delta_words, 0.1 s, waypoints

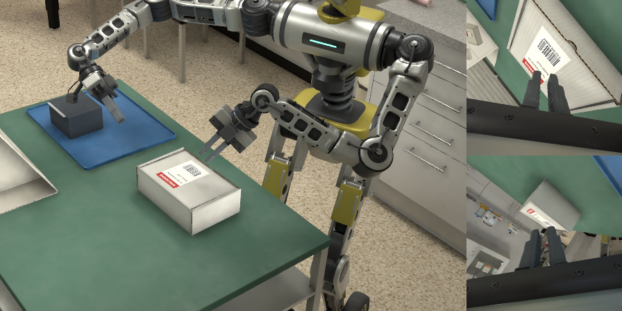R -260 951 1578, 58 50 -64, 19 68 71, 12. L -23 958 1431, -64 77 -3, 71 58 -40, 12. Base. Camera 1093, 2 56 83, 100 -4 0

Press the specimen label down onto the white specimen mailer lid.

R right 0 tipaway 0 L right 19 up 11 near 13 tipaway 0 open 20 B500500500
